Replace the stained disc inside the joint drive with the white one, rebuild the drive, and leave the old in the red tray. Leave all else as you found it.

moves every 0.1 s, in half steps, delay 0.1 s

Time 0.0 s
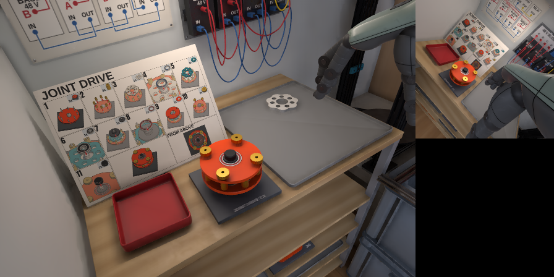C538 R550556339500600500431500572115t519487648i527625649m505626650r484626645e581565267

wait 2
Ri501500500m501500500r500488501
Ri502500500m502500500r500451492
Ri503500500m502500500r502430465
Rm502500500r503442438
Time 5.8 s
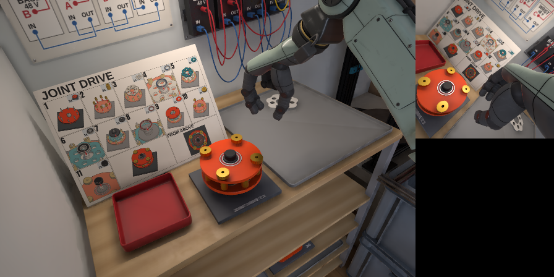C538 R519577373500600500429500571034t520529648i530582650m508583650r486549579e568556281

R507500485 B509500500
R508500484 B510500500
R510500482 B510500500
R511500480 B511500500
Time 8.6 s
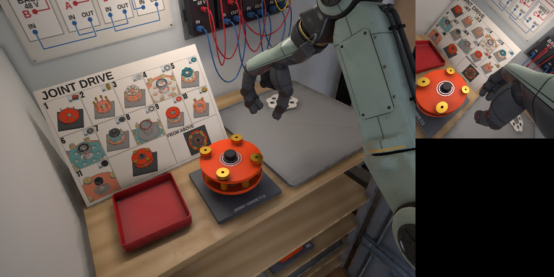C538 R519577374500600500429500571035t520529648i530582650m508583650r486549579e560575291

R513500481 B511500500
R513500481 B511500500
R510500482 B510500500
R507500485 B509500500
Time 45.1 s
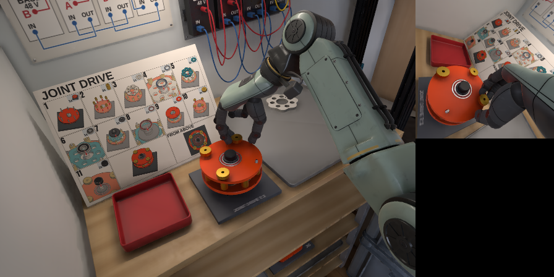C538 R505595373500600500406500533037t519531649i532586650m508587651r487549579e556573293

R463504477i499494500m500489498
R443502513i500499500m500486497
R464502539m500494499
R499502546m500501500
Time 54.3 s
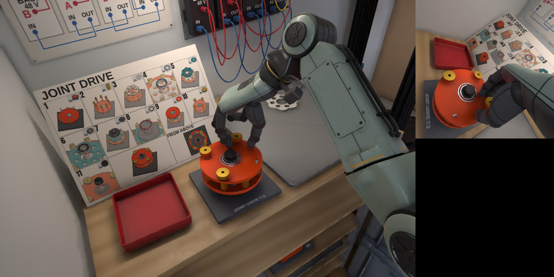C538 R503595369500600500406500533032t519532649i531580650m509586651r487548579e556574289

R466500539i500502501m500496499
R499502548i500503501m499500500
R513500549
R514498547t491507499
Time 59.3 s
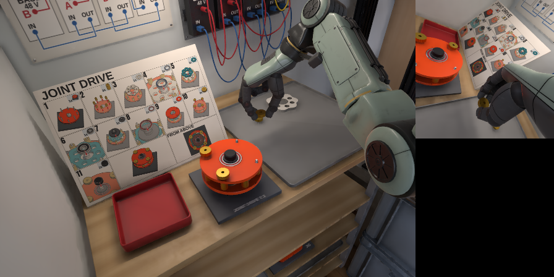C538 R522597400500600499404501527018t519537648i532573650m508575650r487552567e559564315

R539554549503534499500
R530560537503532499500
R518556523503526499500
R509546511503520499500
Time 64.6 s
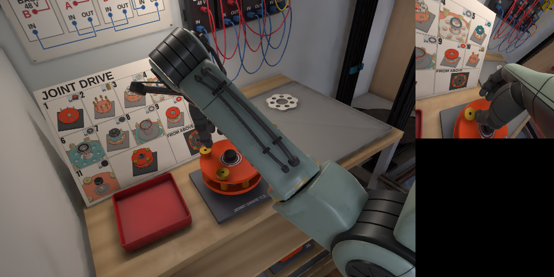C538 R486589369500600501537499593033t520531648i531582650m508582650r487549580e537571288

R485500487498510499500
hold
R500500500
hold
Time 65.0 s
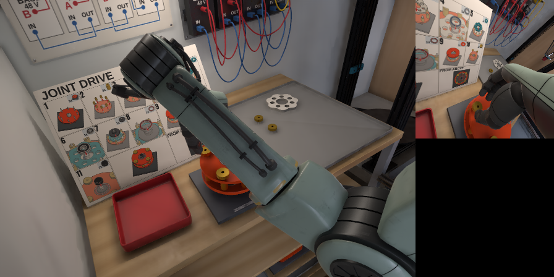C538 R483589365500600500546500589033t520531648i531582650m508582650r487549580e533570289

R500504500
R502518501
R503530499
R503528499
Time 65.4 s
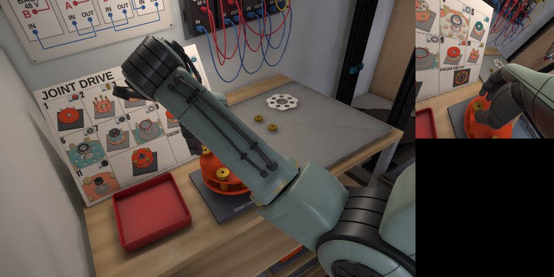C538 R483591365500600500546500589033t520531648i531582650m508582650r487549580e534570288

R500520500
R500512500
hold
hold
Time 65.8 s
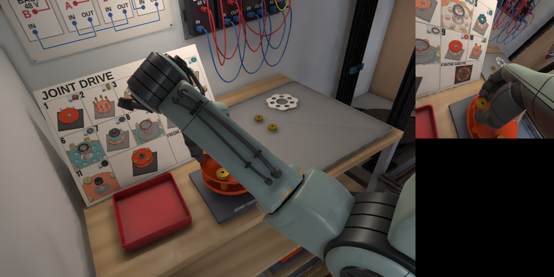C538 R483596365500600500546500589033t520531648i531582650m508582650r487549580e536571287

Rt500501500i500499500m500499500
Rt500504500i500496500m500496500
Rm500496500
Rt500504500i500496500m500496500
Rt500504500i500496500m500496500
Ri500496500m500496500
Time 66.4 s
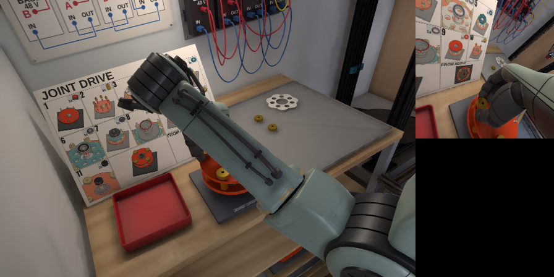C538 R483596365500600500546500589025t520534648i531578650m508578650r487549580e536571287

Rt500499500i500495500m500496500
Ri500501500m500495500
Rt501510498i499496499m500497499r500500499
Rt503529491i498488496m499490495r500500497
Rt505543481i497479492m499483490r500500496
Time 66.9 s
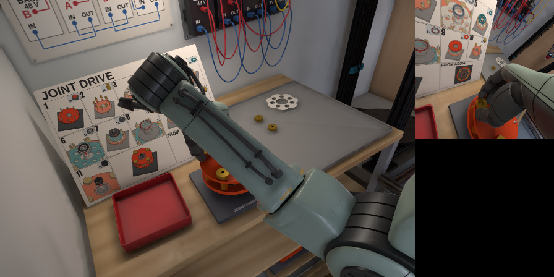C538 R483596365500600500546500589020t520535649i531575650m508573650r487549580e536571287

Rt506545479i497477491m499481490r500500496
R501500503499496502500t506545478i496476490m499481490r500500497
R501500503499478502500r500500497
R499500502500460500500m500484492r500500497
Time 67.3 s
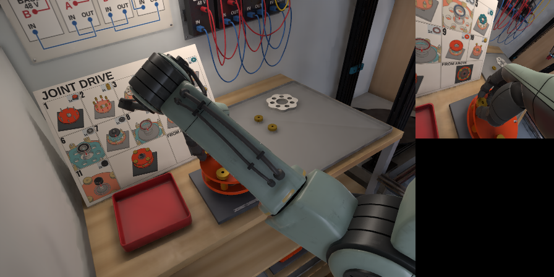C538 R483596365500600499542501591015t520538648i531575650m506570648r487549575e536571287

R501500503500452500500i496475490r500501497
R501500504500450500500m502486493r500501497
R499500504500448500500
R497500503499448502500t498544478i497473489m501489494r500501497
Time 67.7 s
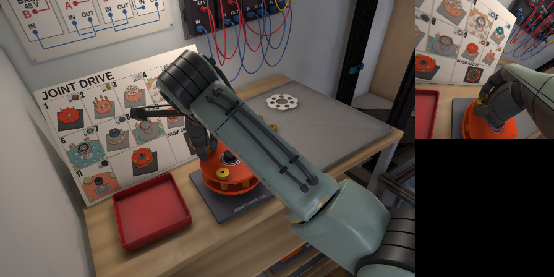C538 R484596365501600499508500600014t527539648i530577650m506566647r487550571e543573283

R493500502499448502500t495544478m500491495
R493500502500446500500t492543478i497472488m500493496r500501498
R493500502500438500500
R494500500499432502500t491543478i498471488r500501499
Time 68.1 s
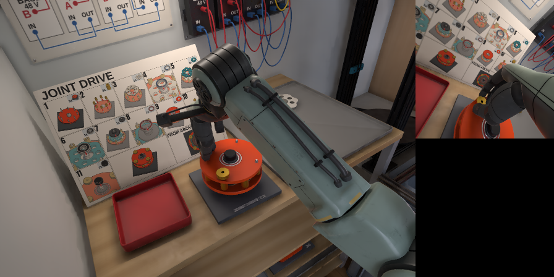C538 R484596365501600499469501595013t529540648i528578650m506566646r487551568e549575280

R494500500499430502500
R496500501500430500500t497542479i497472489m501486494
R497500501500452500500t504541480i495475490m501482492
Ri494477490m500480490
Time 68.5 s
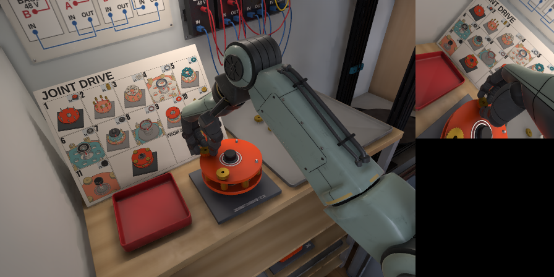C538 R483596365501600500427500568013t511542646i533574649m507573649r486552567e551575282

R497500501499496502500t513539481
hold
Rt515536484i496479491m500482491
Rt514533487i497481493m500484493
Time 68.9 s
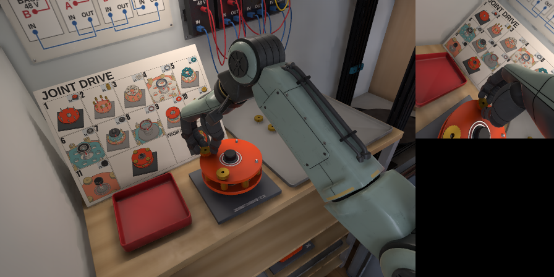C538 R483596365500600500424500565013t508541646i531574649m507573649r487552567e551575283

R500500500t506515496i498492497m500493497
Rt499500500i499500500m500501500
Ri499501500
Rt500500499m500501500
Ri500501500
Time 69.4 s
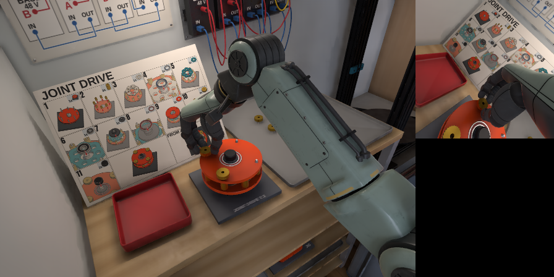C538 R483596365500600500424500565017t507539647i531575650m507575649r487552567e551575284

Rt500499499i500502500m500502500
Rt503494500i500506499m500506500r500499502
Rt508492502i500507500m501508501r500499506
Rt509494503i500504501m501505501r500499506
R500500500500502500500t507498502i500500501m501500501r500499507
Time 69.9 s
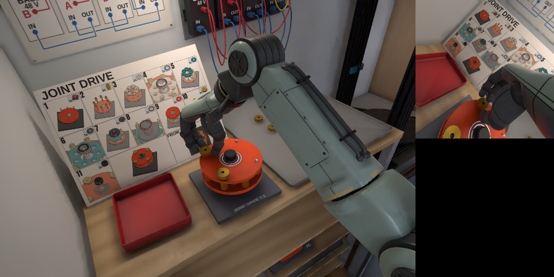C538 R483596365500600500424500565028t511534646i531581649m507581649r487551570e551575283

R500500500500524500500t504500501i500498500r500499506
R500500500500554500500r500498505
R499500497501568498500t502500500r500499503
R499500497501570498500
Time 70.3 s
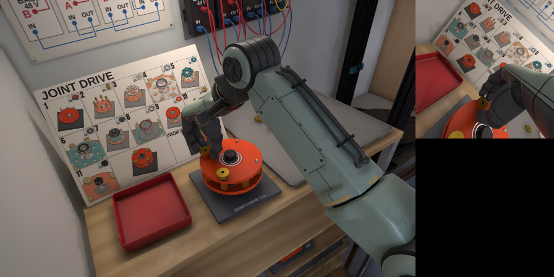C538 R483596365500600499439500579031t518531649i531581650m508581650r487549578e551575282

R500500500500570500500
R499500502500572500500
R499500502501576498500
R498502499501578498500
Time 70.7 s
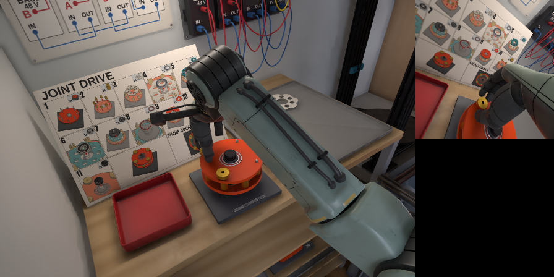C538 R483596365499600499489501599030t519531649i531581650m508581650r487548580e547574281

R494500492501562498500
R485500476501532498500
R473500474
R456500492498500499500i499498500
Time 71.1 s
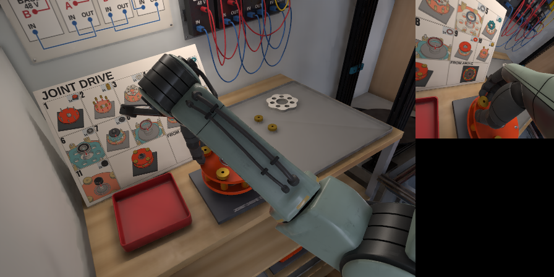C538 R482596363500600501532499595032t519531648i531582650m508583651r487548580e539572284

R458502520m501492497
R488504549m501487496
R523502550m501489497
R544498521m500498500
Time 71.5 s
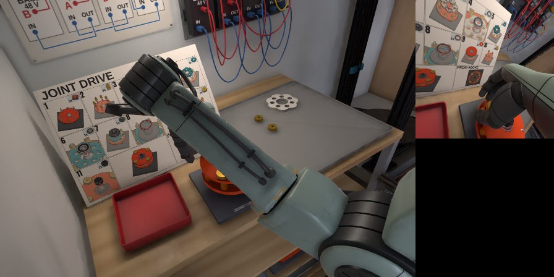C538 R476596367501600500532500595030t519531648i530580650m508581649r487548580e534570288

R551498492m500502501
R554500484
R542502474t490505499
R517502449t491511498
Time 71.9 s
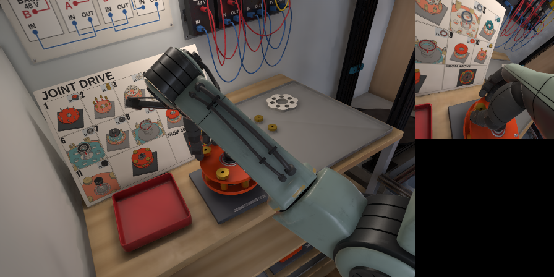C538 R485596368500600500532500595039t525522650i530580650m508580649r487548580e540572286

R485502444t497506499
R457500477t501501500
R439500505
R432502515i501488498
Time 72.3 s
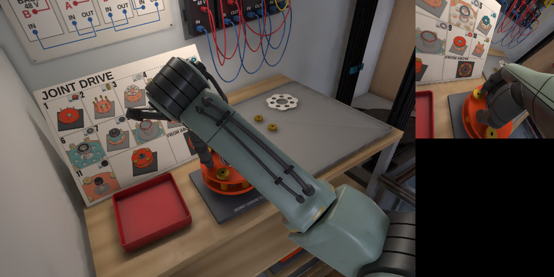C538 R485595360500600501533499594034t518533648i530591651m508580650r487548580e541573282

R447502527i500486497
R486502548i500495499m501488498
R515500551i500501500m502489498
R532502523i500503501m501495499
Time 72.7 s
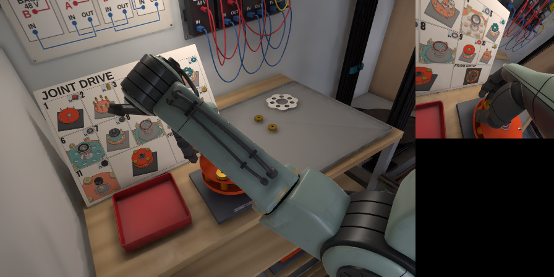C538 R478596367501600500533500594029t519532648i531578649m507583650r487548580e534570288

R546502494m500501500
R555498487
R549500474t492504499
R519502449500500500500t492510498
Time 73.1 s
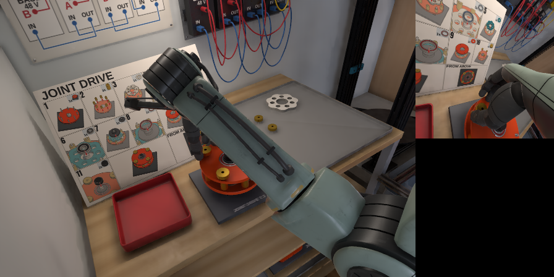C538 R485596368500600500532500595038t525523650i531580650m508580650r487548580e539572286

R482502446
R455500477t500501500
R437500504t502500501
R432502515t502499501i500488498
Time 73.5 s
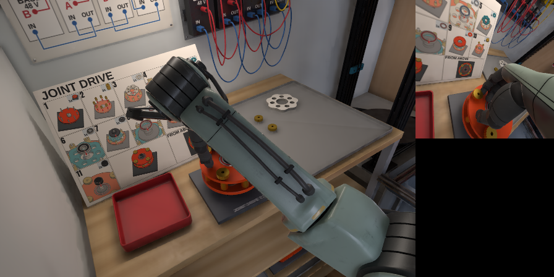C538 R485595360500600500533500594034t518532648i531591651m508580650r487548580e541573282

R447502527i499486498
R484504547i499495499m501488498
R523502550i500501500m501490498
R544498521
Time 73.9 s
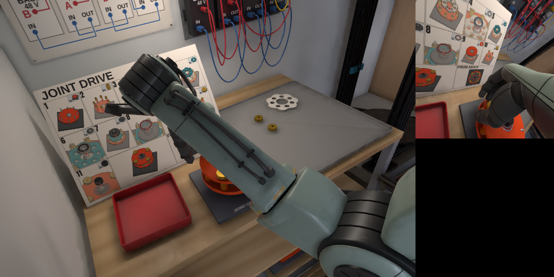C538 R476596367501600500532500595029t520531649i531578649m508581650r487548580e534570288

R551498494m500501500
R553500486
R542502474t491506498m499503500
R517500449t491511497
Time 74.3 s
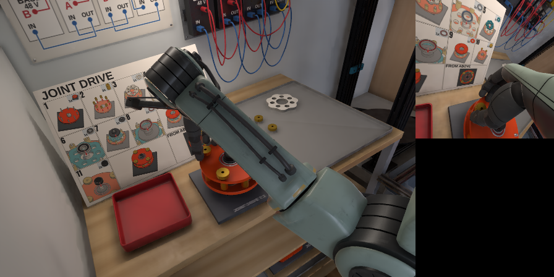C538 R485596368500600499532501595038t525523650i531580650m508579650r487548580e540572286

R484502446t497506498m500501500
R457502477t501501500
R437502504t502499501
R430502515i500488499
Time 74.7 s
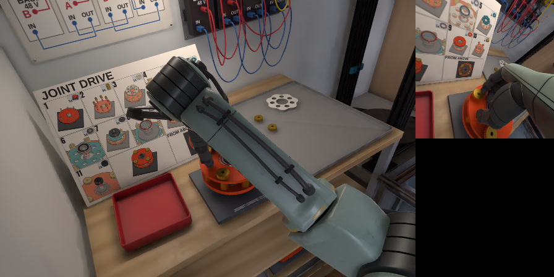C538 R485595360500600500533500594034t518533648i530591651m508581650r487548580e541573282

R447502527i499486498
R486502548i500495499m501488498
R523502550i500501500m500490498
R544498521
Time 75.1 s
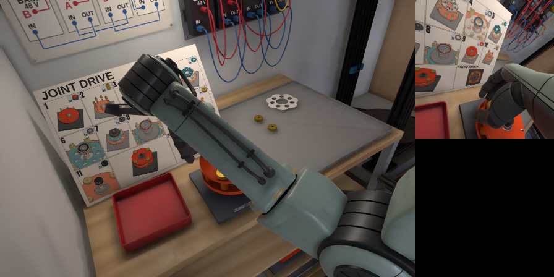C538 R476596367501600500532500595029t519532649i531577649m508581650r487548580e534570288

R551498494m500501500
R553500486t496501500
R544502475t491505499i500501500
R517500449t492511498
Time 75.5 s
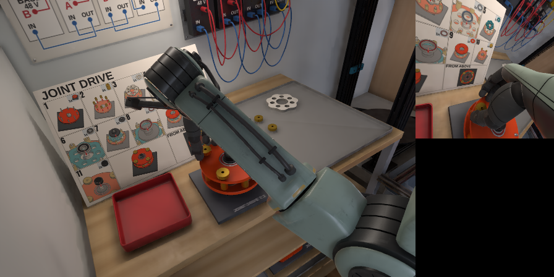C538 R485596368500600499532501595038t525523650i531580650m508580649r487548580e540572286

R484500446
R455502477t500501500
R437502504t502499500
R430502515i501488498
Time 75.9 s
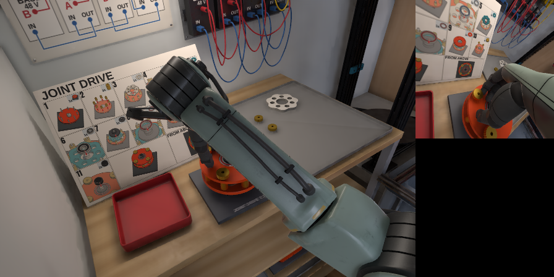C538 R485595360500600500533500594033t517533648i530591651m508580649r487548580e541573282

R447502527t501499500i500486498
R484502547i500494499m501488498
R523502550i500500501m501490498
R544498521i500503501
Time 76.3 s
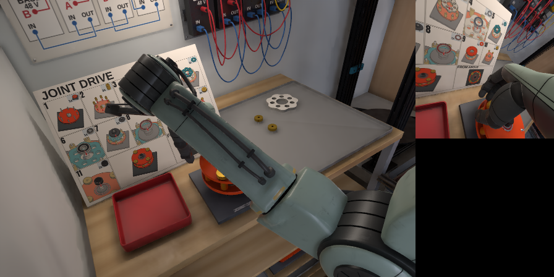C538 R476596367501600499532500595029t519532648i531578649m508581650r487548580e534570288

R551498494m500501500
R553500486
R547502491t491506499
R529500501t492511499
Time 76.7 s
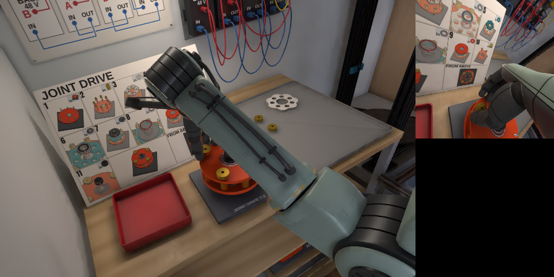C538 R485596368500600499532501595038t525523650i531580650m508580649r487548580e540572286

Rt497509499
R497502501t500502500
Rt502499500m500501500
R494500481
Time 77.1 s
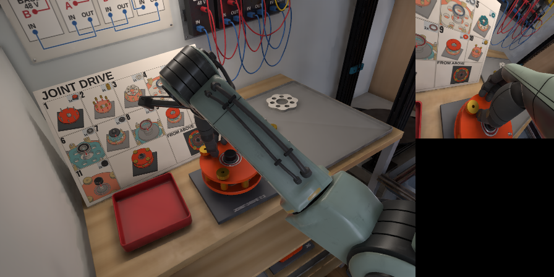C538 R489596368500600499532501595027t517534648i531580650m508580649r487548580e542573285

R490500448t503498500
R477500442
R457498477
R441500506i499493499
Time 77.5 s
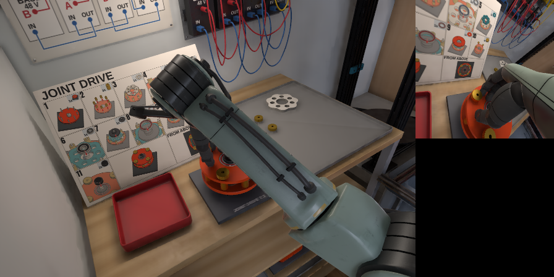C538 R487596360500600500533500595033t520532649i531587651m508581649r487548580e543574281

R432502515i499486498
R447502527i499485497
R486500548i500495499m501487498
R515498551t499500500i500501500m503488498
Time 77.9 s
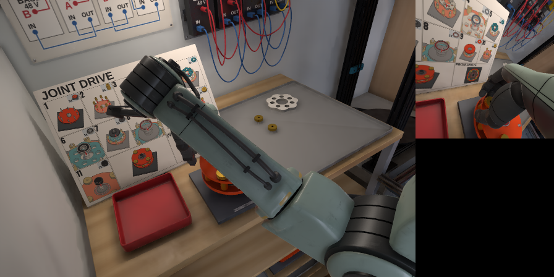C538 R477596364502600499534500594033t520531649i530578650m506589651r487548580e534570287

R534502524i500503501m501495499
R547502497i500503501m500501500
R555498487t498501500
R547500474t493505499
